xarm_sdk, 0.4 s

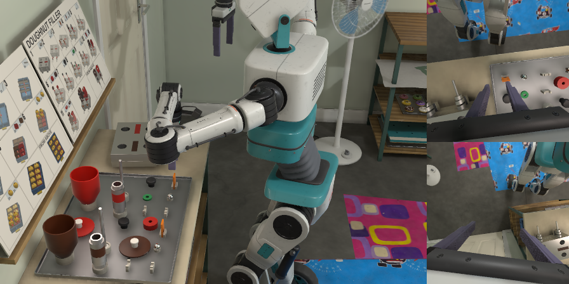R 382 -336 298, 0 0 -100, 0 100 0, 128. L 354 198 90, 0 -1 -100, -31 95 -1, 46. Base. Camera -351 1618 1128, 31 -79 -52, -93 -37 1
right.set_servo_cartesian([381.6, -335.6, 297.6, 179.9, 0.0, 180.0])
right.set_gripper_position(850)
left.set_servo_cartesian([353.8, 198.4, 89.9, -179.6, 0.2, -161.7])
left.set_gripper_position(304)
base.move(0.0, 0.0, 0.0)

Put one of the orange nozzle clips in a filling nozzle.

right.set_servo_cartesian([381.5, -335.7, 297.5, 180.0, 0.0, 180.0])
left.set_servo_cartesian([339.2, 223.1, 77.2, -180.0, 0.0, -162.9])
